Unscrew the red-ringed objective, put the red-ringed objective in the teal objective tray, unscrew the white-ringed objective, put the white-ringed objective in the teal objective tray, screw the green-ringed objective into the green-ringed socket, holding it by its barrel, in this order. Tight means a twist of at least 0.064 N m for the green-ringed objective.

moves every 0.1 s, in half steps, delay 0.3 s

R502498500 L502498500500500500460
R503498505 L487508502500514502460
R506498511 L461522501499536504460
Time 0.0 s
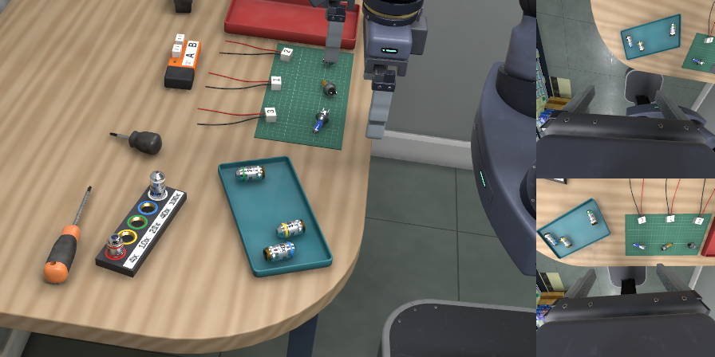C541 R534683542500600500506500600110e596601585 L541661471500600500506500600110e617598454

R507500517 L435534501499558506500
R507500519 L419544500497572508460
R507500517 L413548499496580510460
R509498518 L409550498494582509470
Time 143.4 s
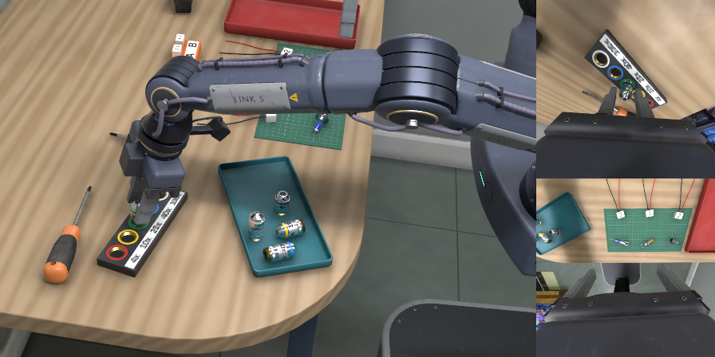C541 R541682559500600500506500600110e606598596 L465727487475597501554515417032e551644464

L504498501529396499500
L502498500527398499500
L502498500527398499500
L502500500526400501500
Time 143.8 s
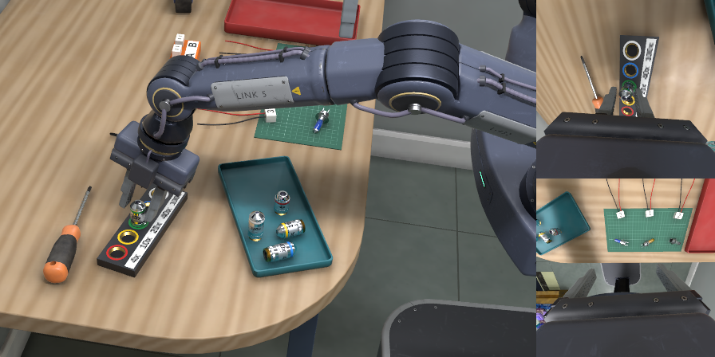C541 R541682559500600500506500600110e606598596 L465726487474597501595525481032e552642467

L502498500526398501500
L502498502529398499500
L502498500529400499500
L502498500527398499500
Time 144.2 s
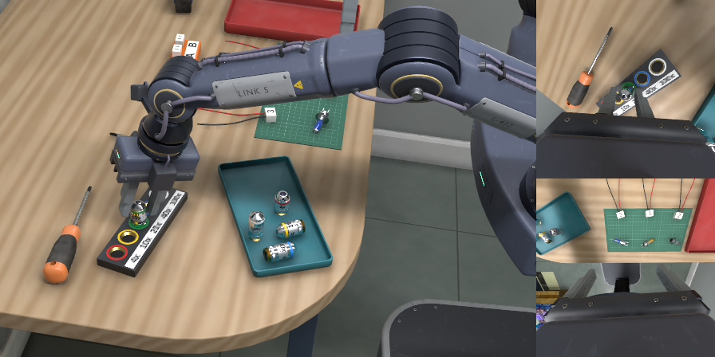C541 R541682559500600500506500600110e606598596 L465727487474597501580521556032e552640471

L504498501527398499500
L504498501526398501500
L502498498526400501500
L502498500529400499500
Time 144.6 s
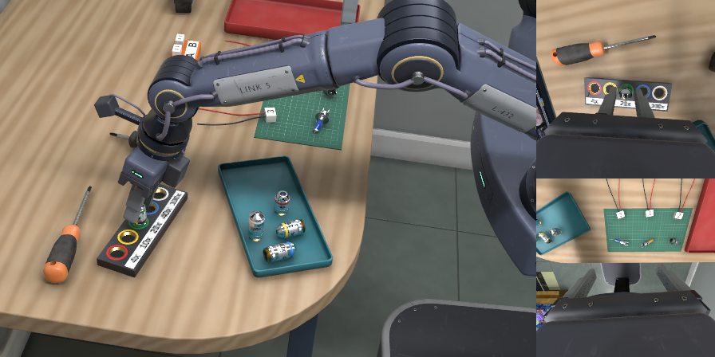C541 R541682559500600500506500600110e606598596 L465726487474597501527506596032e552639474

L502498500529400499500
L502498500527398499500
L502498500527400499500
L502498500526400501500
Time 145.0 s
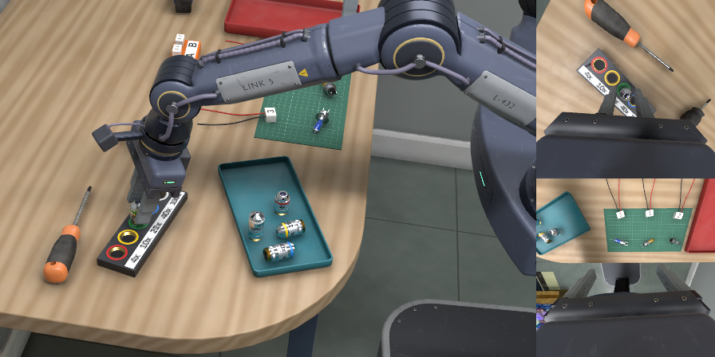C541 R541682559500600500506500600110e606598596 L465726487474597501454487588032e552638479

L502498498526398501500
L502498500527398499500e497506516
L502498500524406500494
L502500500516438501500
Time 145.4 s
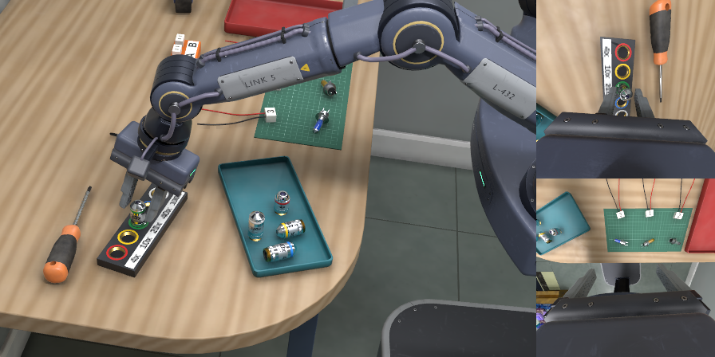C541 R541682559500600500506500600110e606598596 L465726487474597501405474519032e552638485

L502500500506476499500
L502498498502496500500
L502498498500500500494
L502498498500500500500
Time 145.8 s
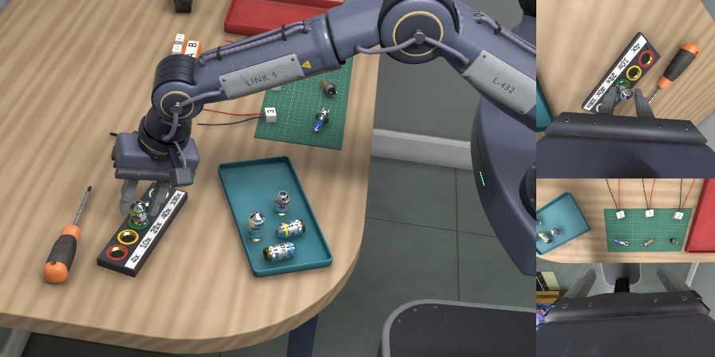C541 R541682559500600500506500600110e606598596 L465727487474597500408476471026e552638487

hold
hold
L502498498500500502494
hold
hold
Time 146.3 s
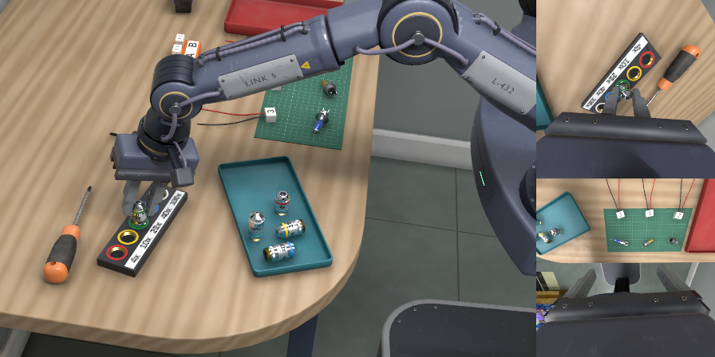C541 R541682559500600500506500600110e606598596 L465727487475597501408476470025e552638487

L502498498487540502500
L502498498477580502500
L502498498473598501500
L500498498475596502500
L500498500475598502500
L500498500473596503500
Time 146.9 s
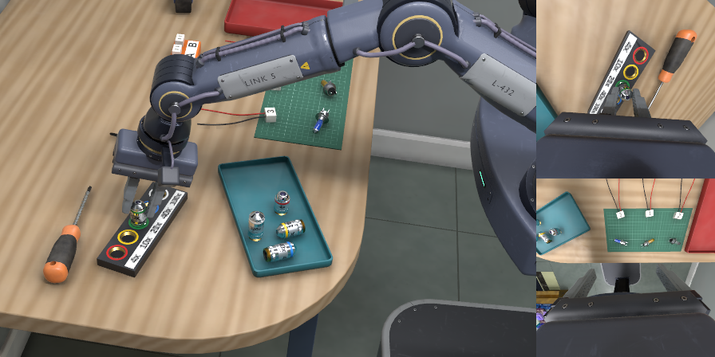C541 R541682559500600500506500600110e606598596 L465727487475597501404475510025e552638484

L500498500473598503500
L502498500477590502500
L502500500486560502504
hold
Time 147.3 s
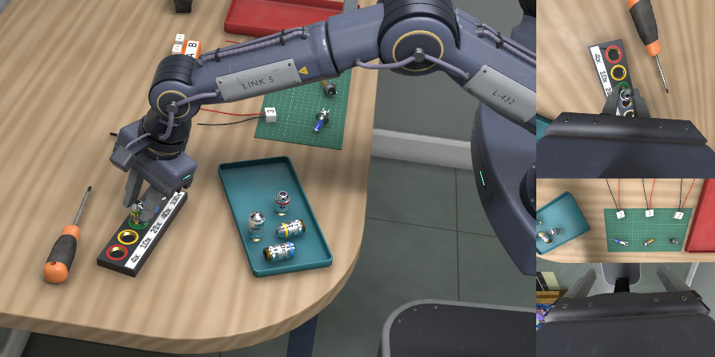C541 R541682559500600500506500600110e606598596 L465726487474597500430481569024e552638481

hold
hold
hold
L502500500500500500504
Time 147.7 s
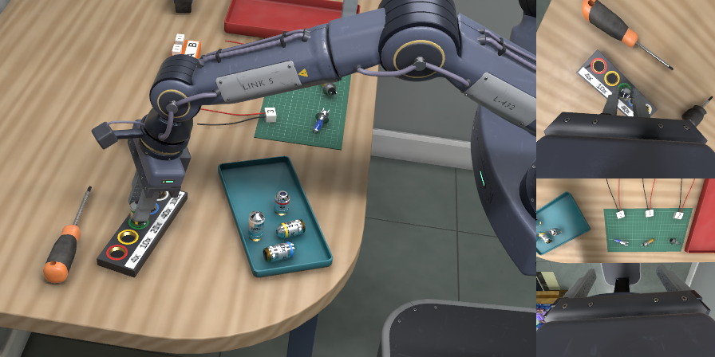C541 R541682559500600500506500600110e606598596 L465726487474597500466490594023e552638478

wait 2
L502500500492532501500
L502500500484564501500
L500500500482578501500
L500500500482574501500
L502498500488548500500
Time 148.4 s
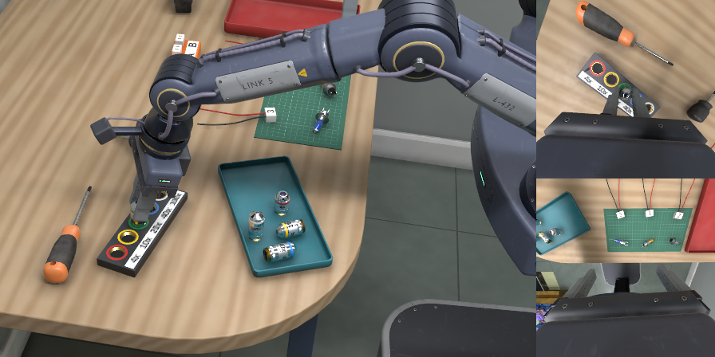C541 R541682559500600500506500600110e606598596 L465726487474597500488497599023e552638477

hold
hold
hold
L502498500498500500528
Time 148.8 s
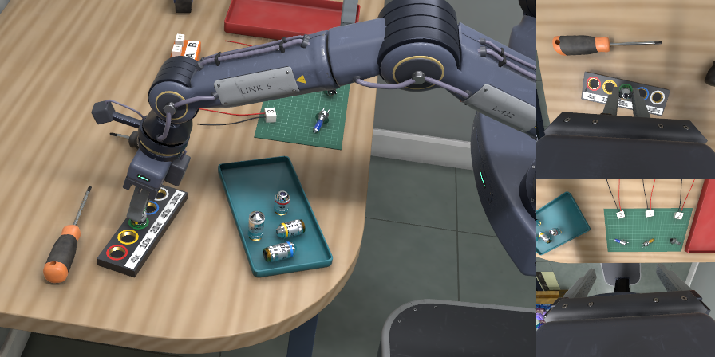C541 R541682559500600500506500600110e606598596 L465726487474597502523504597023e552639474

hold
hold
hold
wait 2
L504488499
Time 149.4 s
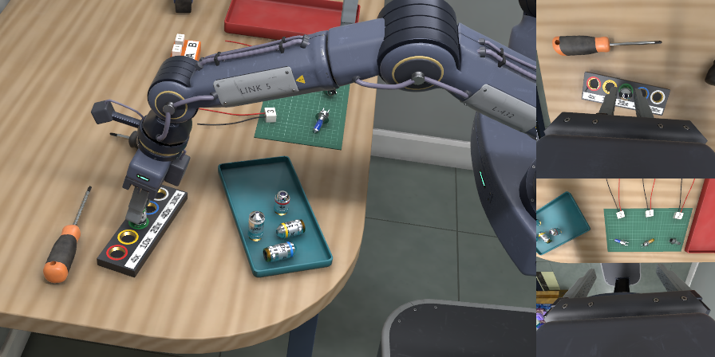C541 R541682559500600500506500600110e606598596 L465726487474597502523505597045e552639474

L510470500
L518446499
L529426499
L545418500
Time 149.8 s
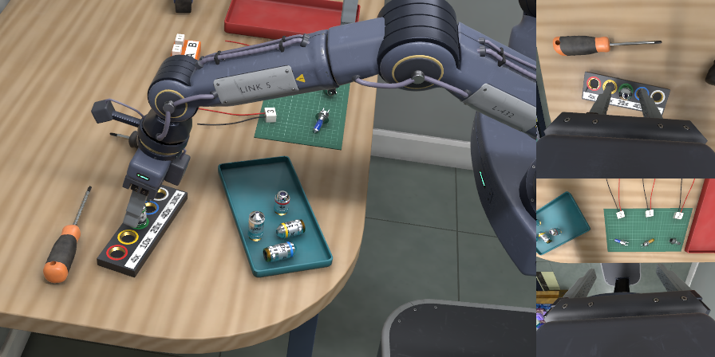C541 R541682559500600500506500600110e606598596 L465725487474597501523505597051e553637474

L563424499
L574434497
L580436498
L575442499
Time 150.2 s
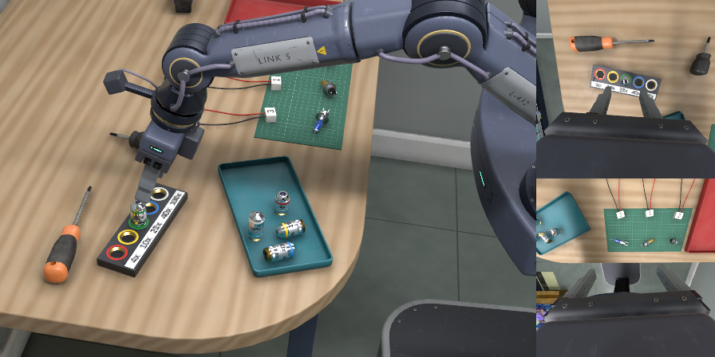C541 R541682559500600500506500600110e606598596 L471712487474597501523505597051e559627473

L565452499
L543468497
L520484499
hold
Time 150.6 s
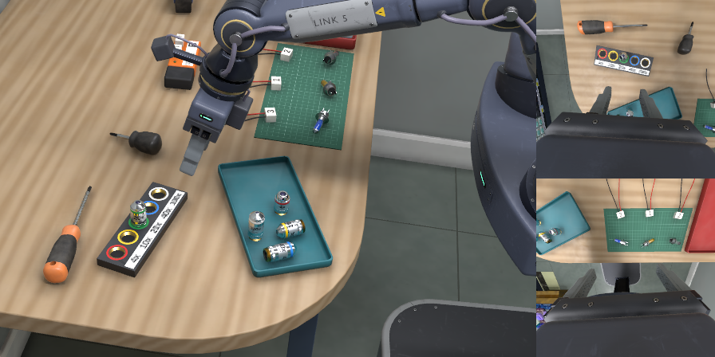C541 R541682559500600500506500600110e605598596 L489697486474596501523505597051e577610468

hold
hold
hold
hold
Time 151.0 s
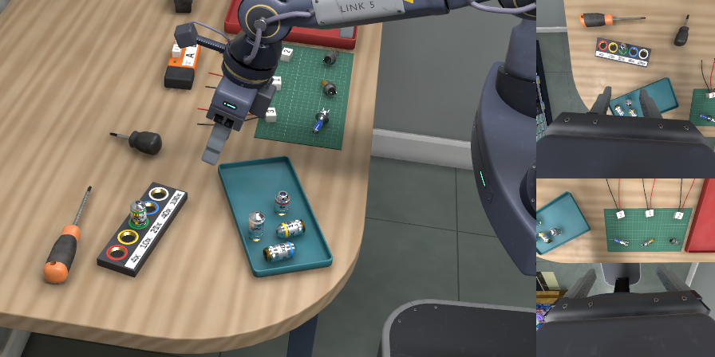C541 R541682559500600500506500600110e605598596 L493694486474597501523505597051e579609468

hold
hold
hold
hold
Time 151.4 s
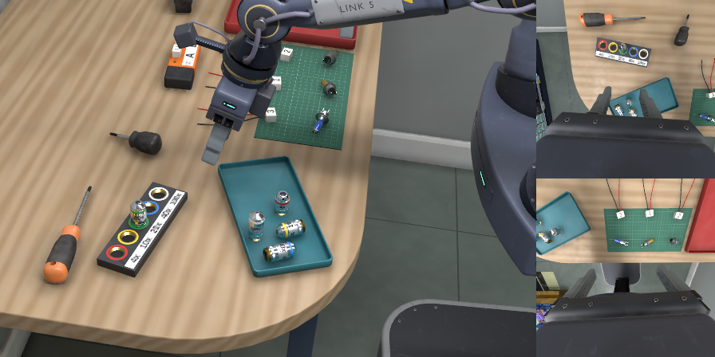C541 R541682559500600500506500600110e605598596 L493694486474597501523505597051e579609468

hold
hold
hold
hold
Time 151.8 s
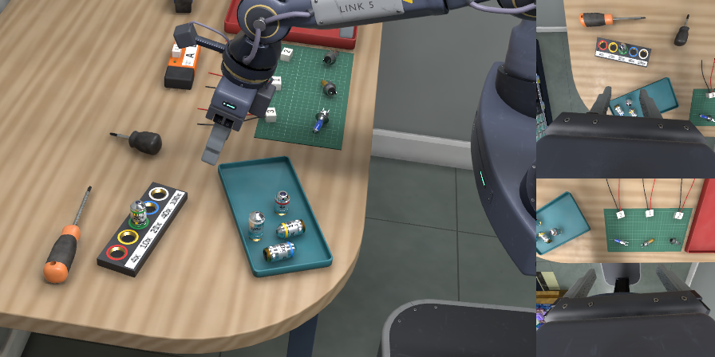C541 R541682559500600500506500600110e605598596 L493694486474597501523505597051e579609468

done
